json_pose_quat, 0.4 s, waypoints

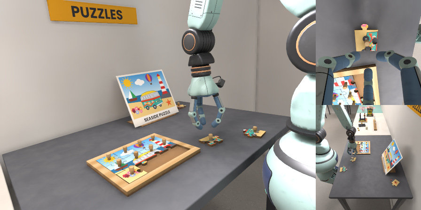R 253 -83 73, -7 3 -100, -58 81 7, 34, tips 0 -25 147, 21 12 146, -22 12 147. Base. Camera 52 515 292, 51 -83 -23, -86 -51 -8
{"arm": {"position": [0.253, -0.083, 0.073], "rotation": [0.029, 0.307, -0.951, -0.026], "gripper": 0.034, "thumb": [0.000, -0.025, 0.147], "index": [0.021, 0.012, 0.146], "middle": [-0.022, 0.012, 0.147]}, "base": [0.000, 0.000, 0.000]}

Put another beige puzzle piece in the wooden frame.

{"arm": {"position": [0.245, -0.103, 0.056], "rotation": [0.032, 0.308, -0.951, -0.022], "gripper": 0.035, "index": [0.021, 0.013, 0.146]}}
